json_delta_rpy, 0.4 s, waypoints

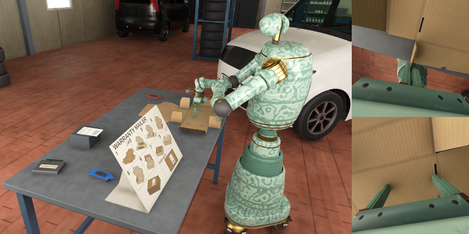R 488 -79 816, 9 0 -100, 3 -100 0, 110. L 314 100 866, -8 -1 -100, 2 -100 1, 4. Base. Camera 202 1614 1571, 22 -88 -43, -96 -26 4

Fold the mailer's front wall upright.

{"right": {"position": {"x": -0.1, "y": -1.5, "z": -9.4}, "rotation": {"roll": -0.2, "pitch": 0.0, "yaw": 0.1}}, "left": {"position": {"x": 8.5, "y": 0.9, "z": 5.6}, "rotation": {"roll": 0.4, "pitch": 1.4, "yaw": 0.1}}, "base": {"forward": 0.0, "left": -0.1, "turn_left": 0.0}}
